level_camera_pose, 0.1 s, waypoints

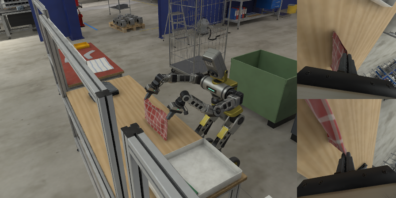R -76 967 1640, -55 84 1, -77 -50 -40, 3. L 84 972 1360, -55 83 2, -77 -50 -40, 3. Base. Camera 1977, -3 51 86, 100 6 0
R481742660445584501423450460003 L521743590445583502423450460003 B500500500

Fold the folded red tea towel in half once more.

R486745663446584500423450460000 L526746593444583502423450460005
